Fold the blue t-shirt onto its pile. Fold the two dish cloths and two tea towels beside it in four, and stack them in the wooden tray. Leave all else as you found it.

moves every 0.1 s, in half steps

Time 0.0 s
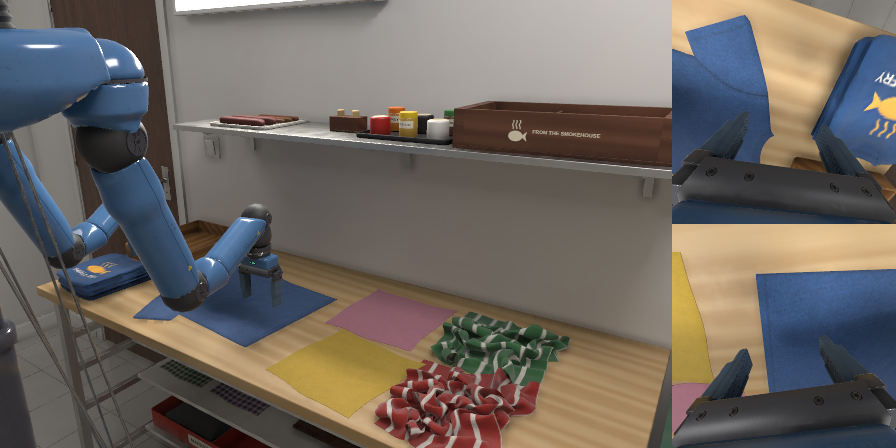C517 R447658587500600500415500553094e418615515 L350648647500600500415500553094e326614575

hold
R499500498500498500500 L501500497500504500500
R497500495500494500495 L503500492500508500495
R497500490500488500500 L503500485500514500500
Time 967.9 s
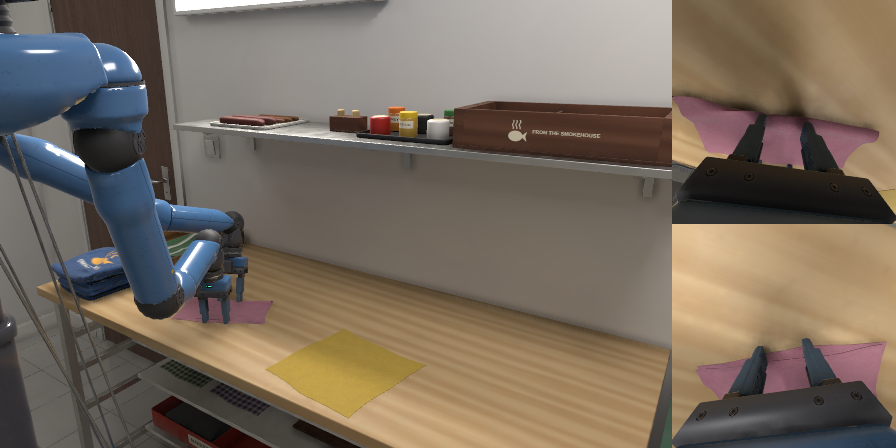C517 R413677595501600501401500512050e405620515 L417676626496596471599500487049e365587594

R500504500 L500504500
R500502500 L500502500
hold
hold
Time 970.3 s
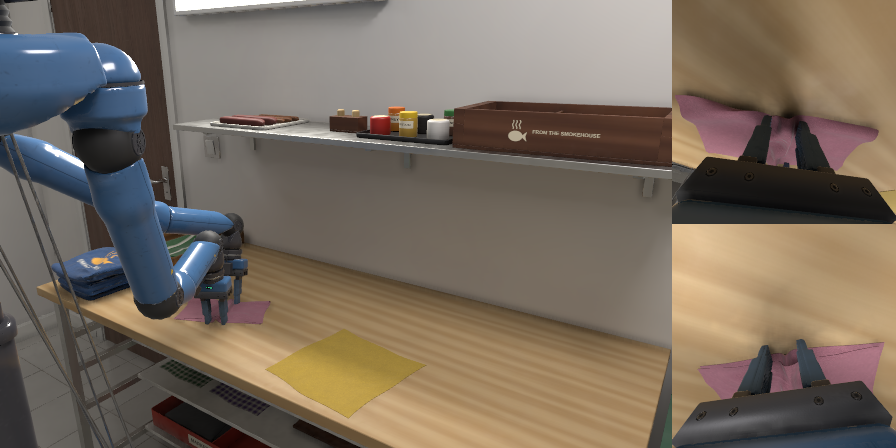C517 R413678595501600501401501512036e405620515 L417677624496596471599500486035e364588593

hold
R499508498498500501494 L497506499500500500495
hold
hold
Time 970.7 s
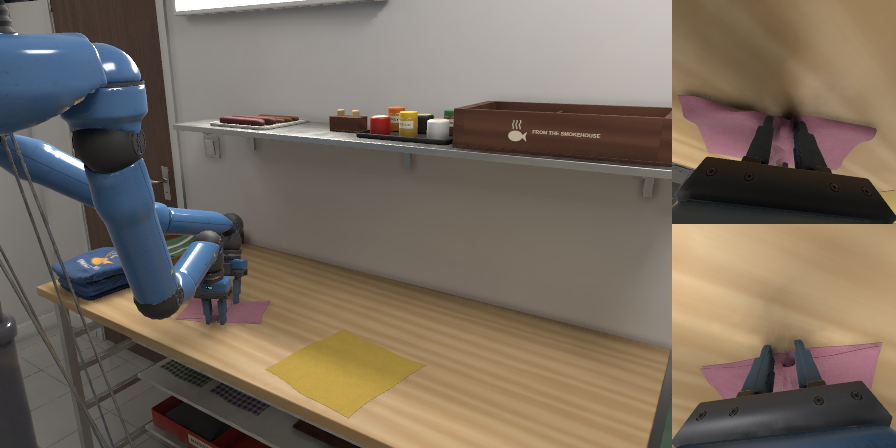C517 R413678595501600501401501512030e405620515 L417677624496596471599500486031e364589592

hold
R499508498499500503495 L497506499498500501495
hold
hold
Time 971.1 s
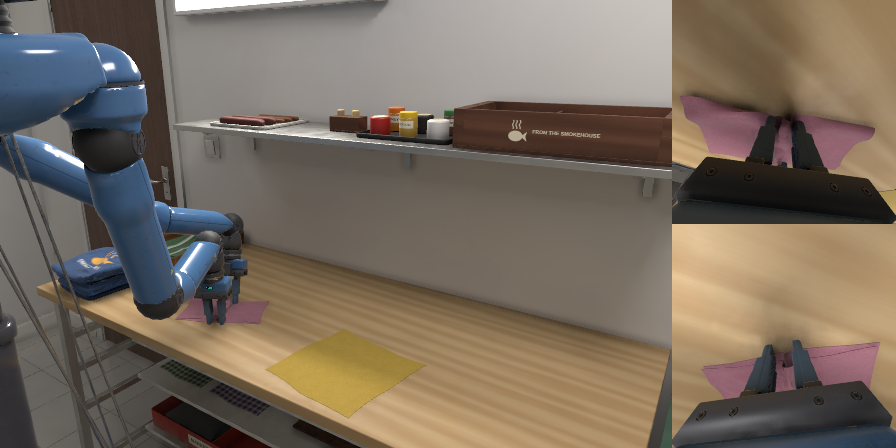C517 R413678595501600502401500512026e405620515 L417677624496596471599500486026e364589593

hold
hold
hold
R499508498498500501495 L500506500500500500494
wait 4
L497506499
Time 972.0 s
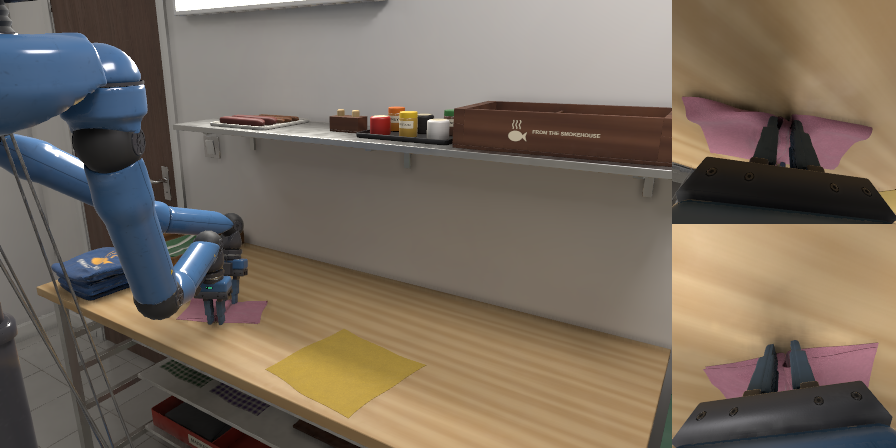C517 R413678595501600502401501512021e405620515 L417677624496596471599500486020e364588593

R497508499498500501494 L497506499500500500495
hold
hold
R500508500
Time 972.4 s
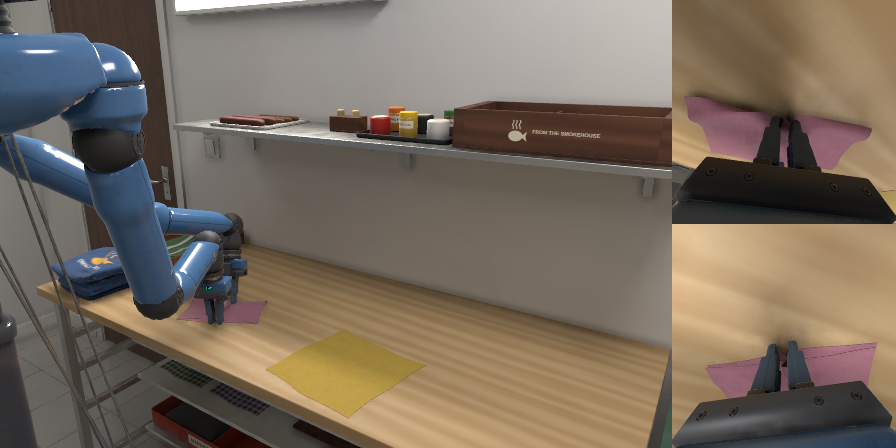C517 R413678595501600502401501513015e405620515 L417677624496596471599500486016e364589592

R500508500498498501495 L500506500498500501495
hold
hold
R499508498
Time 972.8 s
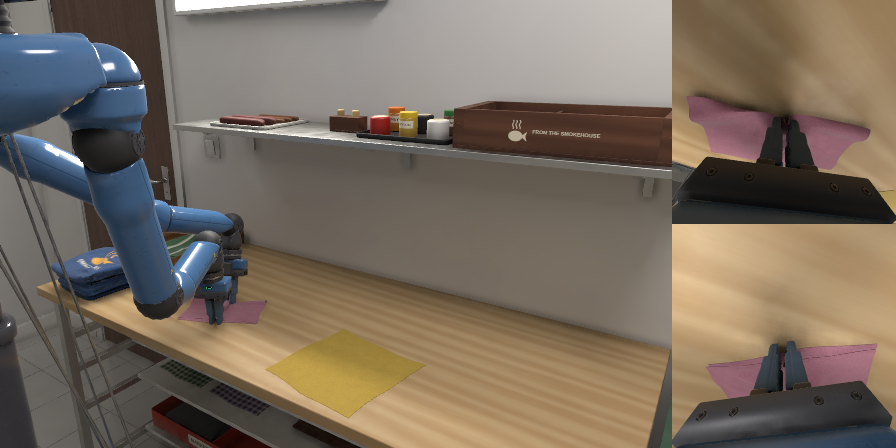C517 R413678595501600502401501512011e405620515 L417677624496595471599500486011e365588593

R499508498499500503497 L497506499500500500497
R499508498499500503497 L497506499500500500504
R500508500498500501500
hold
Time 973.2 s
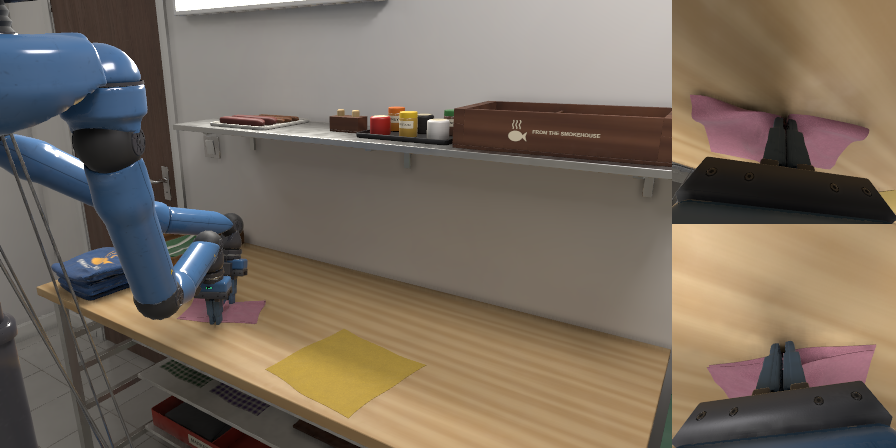C517 R413678595501600502401500512008e405620515 L417677624496596471599500486006e364589593

L500506500500500500490
hold
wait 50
R501506497 L500504500
R501504497 L500502500
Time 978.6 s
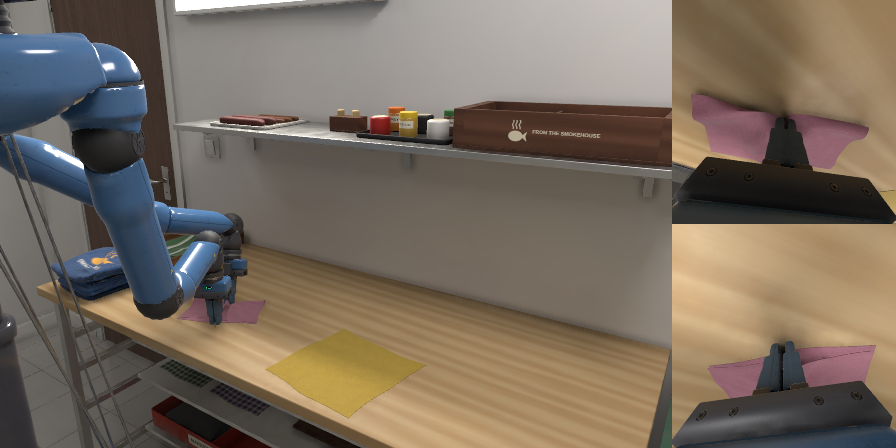C517 R413678595501600502401500512007e405620515 L417677624496596471599500486003e364589592

hold
R500500500498500501495 L500500500
L498498501
R500498500 L498498501
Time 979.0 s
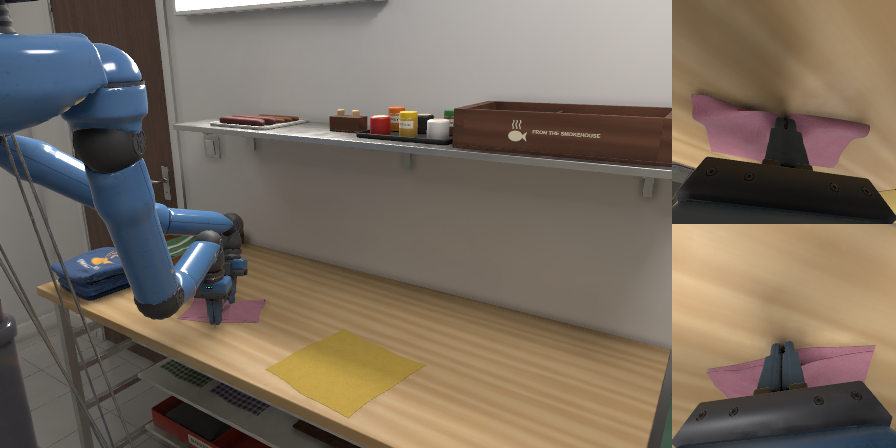C517 R413678595500600501401500512006e405620515 L417676624496596471599500486003e363590592

R500494500 L500496500
R500492500 L500492500
R500494500
hold
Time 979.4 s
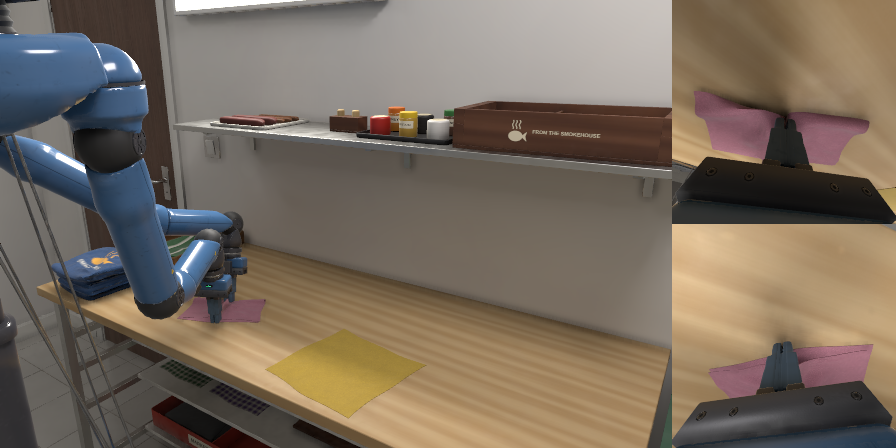C517 R413677595500600501401500512002e405620515 L417675624496596471599500486003e363591591

hold
L500498500
hold
hold
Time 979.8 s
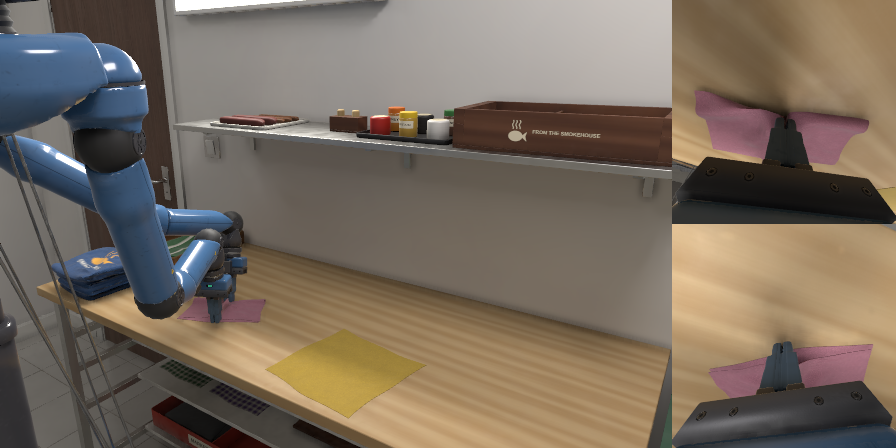C517 R413677595500600501401500512002e405620515 L417675624496596471599500486003e363591591

R500496500 L499498498
R500492500 L500494500
R499488498 L500490500
R499484498 L500486500
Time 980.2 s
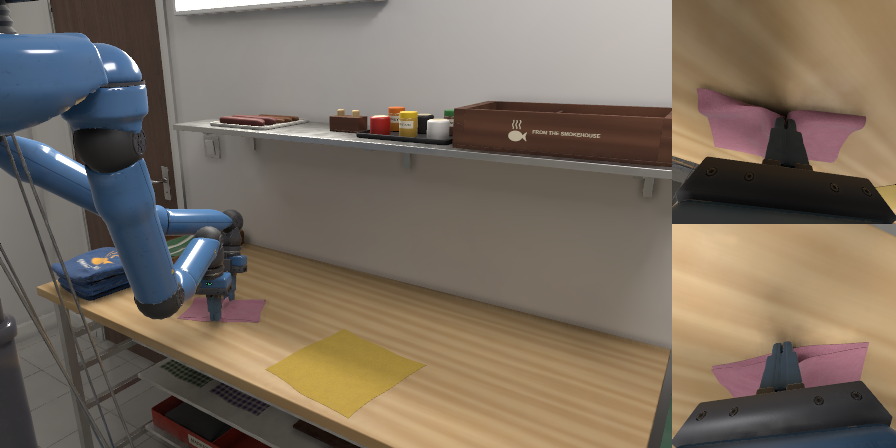C517 R413675595500600501401500512002e405620515 L417674624496596471599500486003e362592591

R500478500 L499482498
R500474500 L499478498
R500472500 L499476498502500499500
R500472500502500499500 L500474500
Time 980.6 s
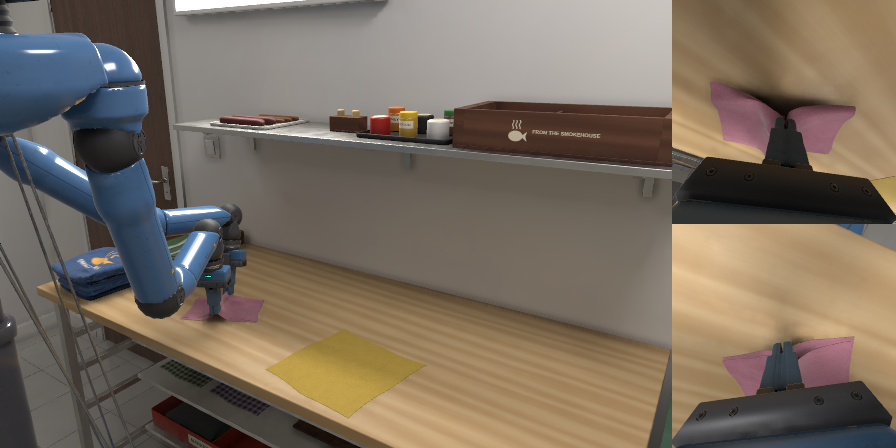C517 R413669595500600501401500512002e405620516 L416669624497596472599499486003e360595589

R500470500 L499472498
R499470498 L500470500
R500468500 L500470500
R503466501503498501500 L498468501502498499500
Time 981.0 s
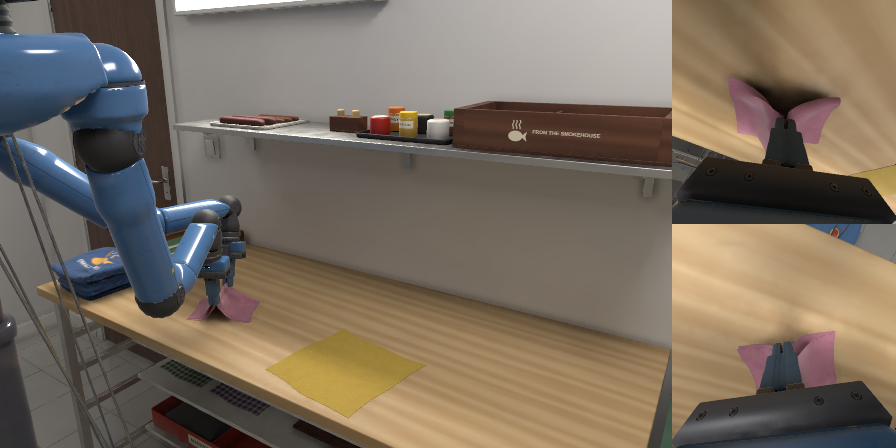C517 R413662595500600502401500512002e405619516 L417662624497596472599499487003e359597588

R504464503504494498500 L497466504502494499500
R505462504504492495500 L496464505501492497500
R506458508505490497500 L497462508503490496500
R509460509504488495500 L497462508503488496500
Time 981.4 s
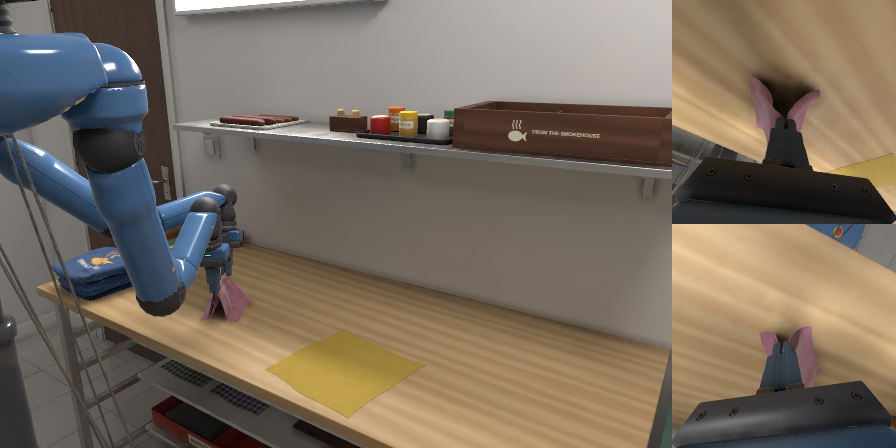C517 R414653597502600506400502505002e405619517 L416654625501597474600497493003e357599587

R512464510504488495500 L498464510503488496500
R511466512502488495500 L497468513502488495500
R514470518501486493500 L498470519504486494500
R515472524501484493500 L501472524504486494500
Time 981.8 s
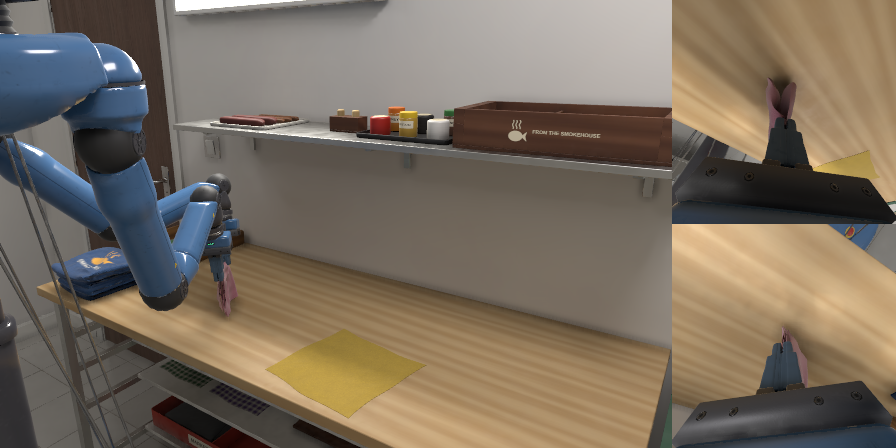C517 R417646600506599508400507495002e405618521 L416647629508597477600493503003e354600587

R518474536502484490500 L503474532503484492500
R523476544501484488500 L506476542503482489500
R525476552503482487500 L509476552505480488500
R528478558503480487500 L510478555507480487500
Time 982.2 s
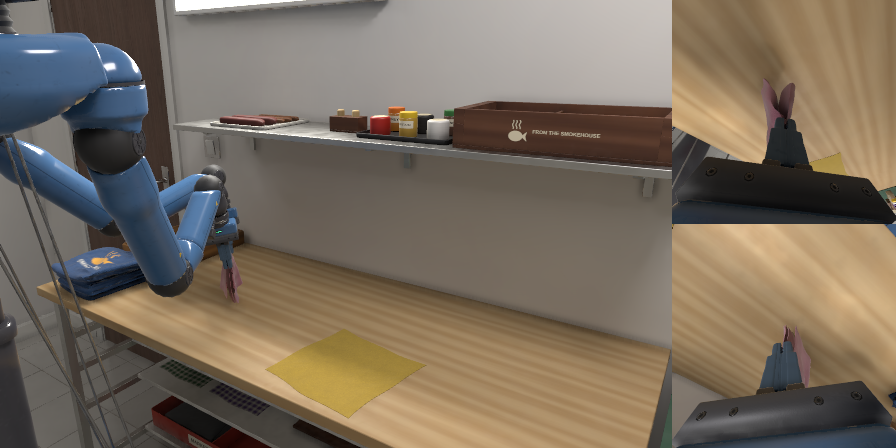C517 R421641609512599510402514483002e406614530 L417642637517597480598486515003e353599591

R529480561504480487500 L510480558506480486500
R529482561504480487500 L511484557506480486500
R527486561504482487500 L510486555506480486500
R527490561506482486500 L510490554505482488500
